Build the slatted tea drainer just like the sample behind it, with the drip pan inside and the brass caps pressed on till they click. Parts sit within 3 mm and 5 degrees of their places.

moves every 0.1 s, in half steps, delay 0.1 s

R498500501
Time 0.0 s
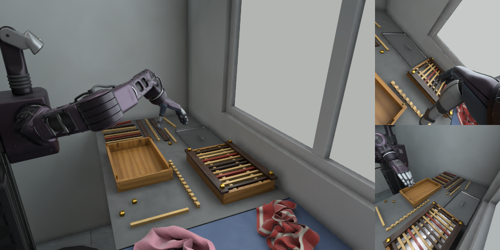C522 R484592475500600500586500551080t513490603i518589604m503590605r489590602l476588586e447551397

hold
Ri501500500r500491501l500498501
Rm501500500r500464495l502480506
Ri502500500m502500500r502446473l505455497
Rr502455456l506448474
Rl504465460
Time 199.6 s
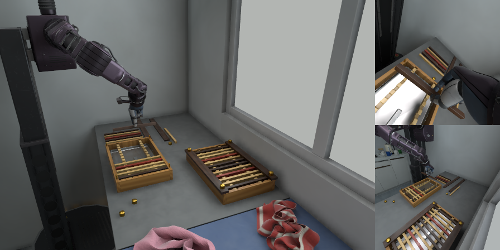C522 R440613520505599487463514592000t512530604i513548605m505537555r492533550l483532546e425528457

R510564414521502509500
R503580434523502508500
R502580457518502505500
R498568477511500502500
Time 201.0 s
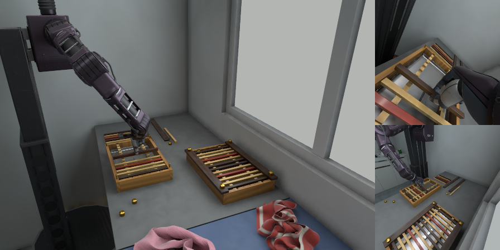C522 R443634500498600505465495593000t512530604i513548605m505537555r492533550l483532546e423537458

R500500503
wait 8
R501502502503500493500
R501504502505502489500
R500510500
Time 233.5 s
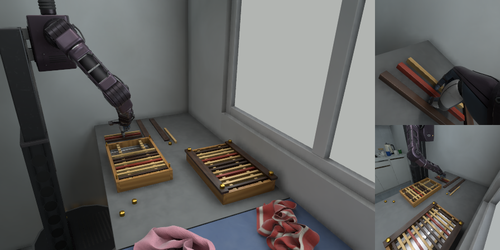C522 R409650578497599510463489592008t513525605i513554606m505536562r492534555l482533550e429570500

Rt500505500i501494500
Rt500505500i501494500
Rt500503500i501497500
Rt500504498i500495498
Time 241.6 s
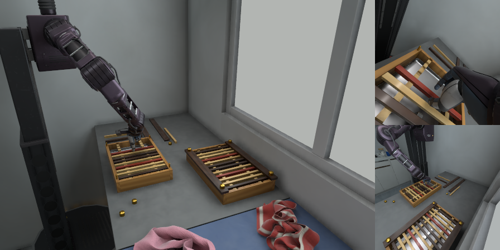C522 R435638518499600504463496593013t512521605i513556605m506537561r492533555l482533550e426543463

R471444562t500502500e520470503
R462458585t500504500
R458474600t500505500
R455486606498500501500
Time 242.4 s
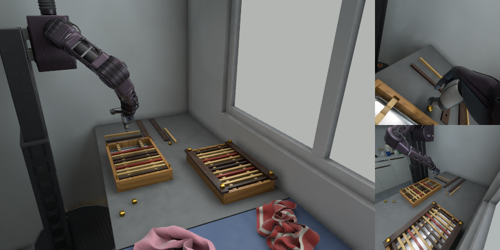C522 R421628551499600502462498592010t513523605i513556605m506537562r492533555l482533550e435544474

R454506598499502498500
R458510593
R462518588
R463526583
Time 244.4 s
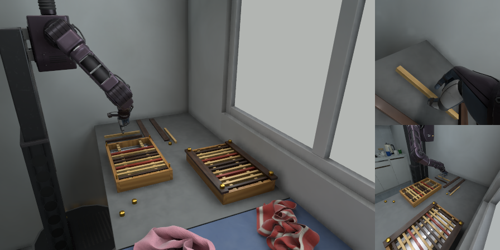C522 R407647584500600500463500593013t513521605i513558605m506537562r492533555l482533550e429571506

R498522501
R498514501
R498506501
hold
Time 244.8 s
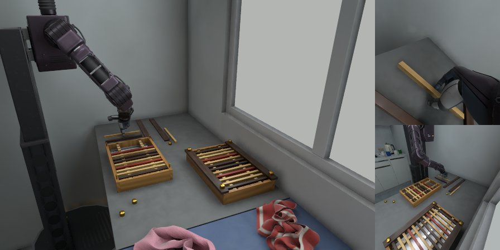C522 R407650584500600500463500593013t513521605i513558605m506537562r492533555l482533550e428572507

hold
Rt500507500i500495500
hold
Ri500495500
Rt500506500i500494500
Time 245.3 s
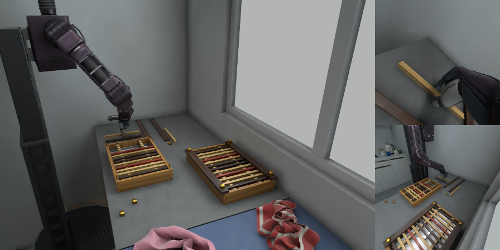C522 R407650584500600500463500593006t513526605i513554606m506537562r492533555l482533550e428572507

Rt500506500i500494500
Rt500506500i501494500
Rt500503499i500497499
Rt501507497i502492497r500501500l500500499
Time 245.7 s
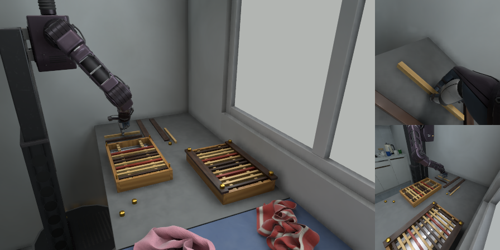C522 R407650584500600500463500593001t513530606i513550606m506537562r492533555l482533550e428572507

Rt501512495i502488495m500500497r500500498l500500498
Rt501514495i502487495
Rr500500497l501500498
Rm500500497l501500498
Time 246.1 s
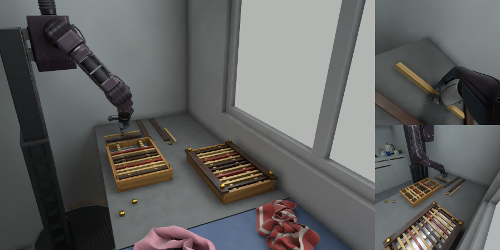C522 R407650584500600500463500593000t512531605i513549605m506537559r492533553l482533548e428572507

Rr500500498
Rm500500497r500500498l500500498
hold
Rm500500497r500500498l500500498
Rm500500498l501499500
hold
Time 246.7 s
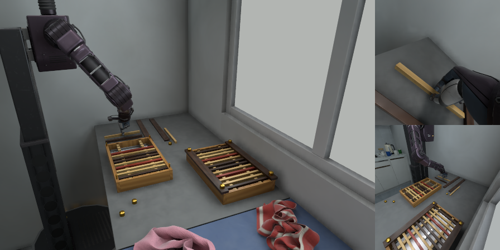C522 R407650584500600500463500593000t512531605i513549605m506537555r492533550l482533545e428572507

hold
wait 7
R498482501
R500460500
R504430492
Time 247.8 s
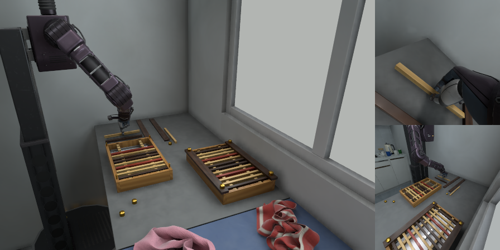C522 R407648584500600500463500593000t512531605i513549605m506537554r492533550l483532546e429572507

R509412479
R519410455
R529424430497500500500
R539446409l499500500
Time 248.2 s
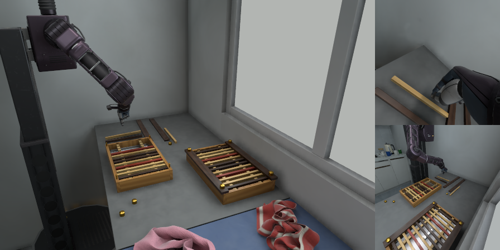C522 R410632578500600500463500593000t512536603i514544604m506537554r492533550l483532546e433566499

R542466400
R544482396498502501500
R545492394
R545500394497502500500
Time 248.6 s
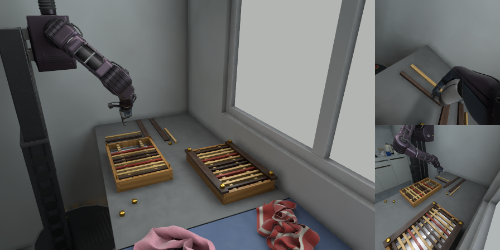C522 R418626558500600499464501593000t512536603i514544604m506537554r492533549l482532546e435552481

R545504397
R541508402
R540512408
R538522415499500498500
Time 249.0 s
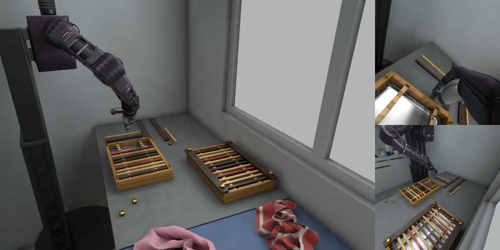C522 R427627537501600498465502594000t512536603i514544604m506537554r492533549l482532546e433540469

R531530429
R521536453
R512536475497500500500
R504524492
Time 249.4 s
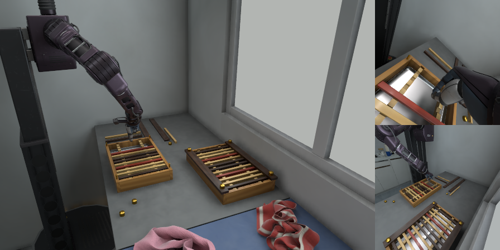C522 R433633524501600498465502594000t512536603i514544604m506537554r492533549l482532546e429538464

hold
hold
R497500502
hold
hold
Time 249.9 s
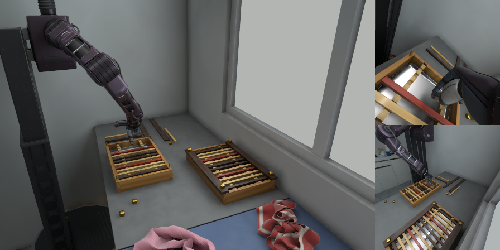C522 R433635524501600497465503594000t512536603i514544604m506537554r492533549l482532546e429539465

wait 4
R496486512503500500500t500484501i498515501m499500507r499500505l500501504
R491472526t500483501e510484503
R482468557504500502500
R474474584507498503500m500500503r500501503
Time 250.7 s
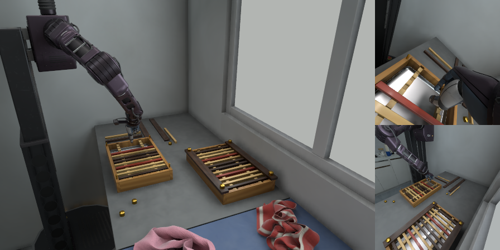C522 R432632527501600499465502594009t512524604i513556605m505537560r491533554l482533549e430538465

R466484605510498503500
R464490609511498505500l501500501
R462494613511498505500
R463498614511498505500
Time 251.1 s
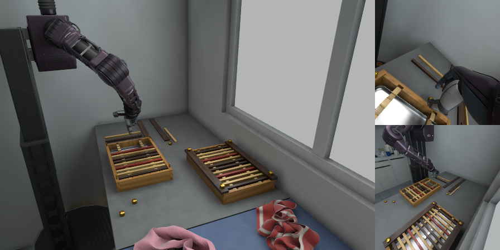C522 R426629547498600505463495593016t512519604i512559605m505536562r492534556l482533550e435542473

R464502611511500505500
R465508606511500505500
R467516599510498503500
R469526591508498504500
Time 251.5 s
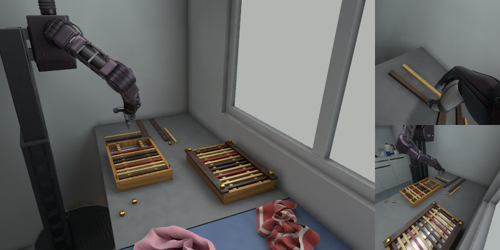C522 R419630569495599512463487592016t512519604i512559605m505536562r492534556l482533550e438552486

R474540574507500503500
R480550558506500501500
R488550535
R494544516503500500500e502510540
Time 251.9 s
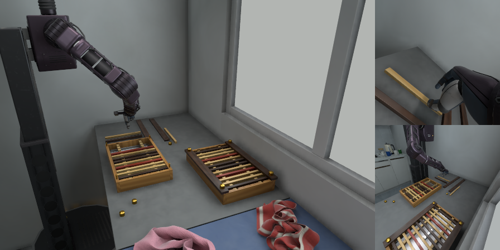C522 R415638583493599516462483591016t512519604i512559605m505536562r492534556l482533550e437562500

R499526506
hold
R500502500
R497500500
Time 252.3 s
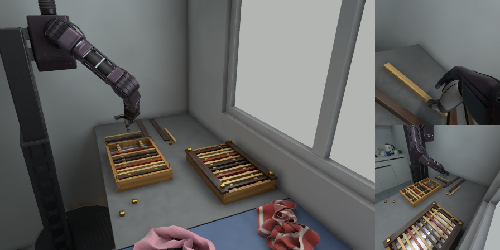C522 R415643584493598517463482591016t512519604i512559605m505536562r492534556l482533550e437563505

hold
hold
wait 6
R498510501499500498500
R497520502
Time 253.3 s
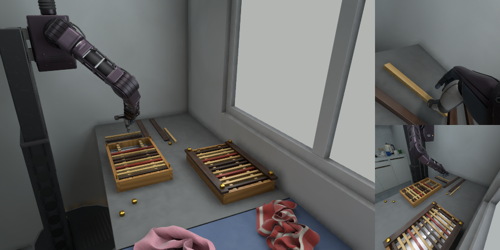C522 R415643584493598517463482591016t512519604i512559605m505536562r492534556l482533550e437563505

R495526503
R496528505497500500500
R498526504
R496522505
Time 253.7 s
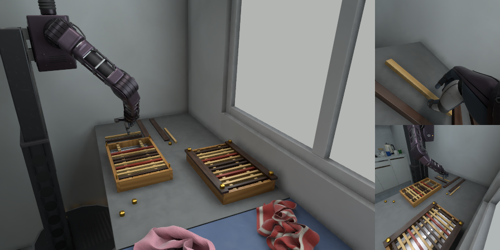C522 R414647584494599516462483591016t512519604i512559605m505536562r492534556l482533550e435565507

R497514502
R498506501
hold
Rt500501500
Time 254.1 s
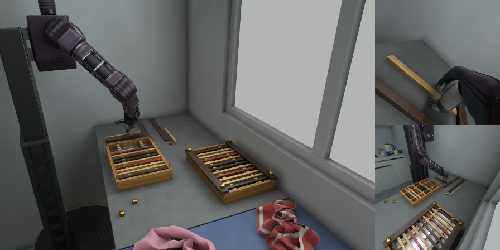C522 R414650584494599515463483591016t512519604i512559605m505536562r492534556l482533550e433567508

hold
Rt500504500i500497500
hold
Ri500497500
Rt500503500i500496500
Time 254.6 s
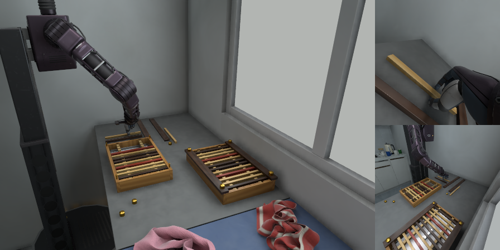C522 R414650584494599515463484591012t513522604i512557605m505536562r492534556l482533550e433567508

Rt500503500
Ri500496500
Rt500503500i500496500
Rt500503500
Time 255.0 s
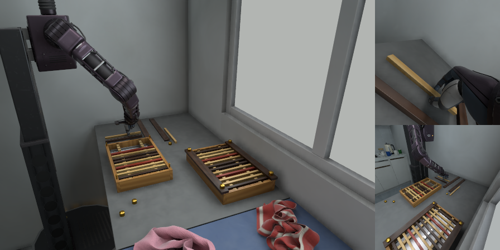C522 R414650584494599515463484591007t513525604i513553605m505536562r492534556l482533550e433568508

Rt500503500i500496500
Rt500498500i501496500
Rt500501500i500498500
Rt501506498i501495498m500500499r500500499l500500499
Rt501512497i501492497m500500497r500500497l500500498
